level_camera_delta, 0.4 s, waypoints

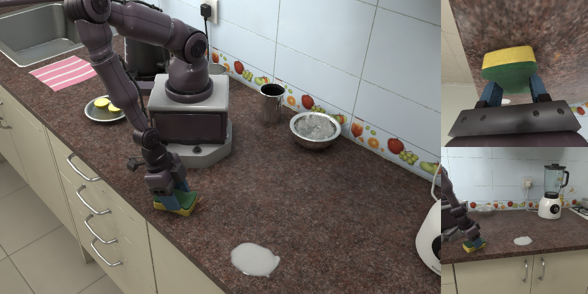R -107 788 782, 33 94 -11, 33 0 94, 49. Camera 815, 0 63 78, 100 0 0

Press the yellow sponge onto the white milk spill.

R524501528500499500498
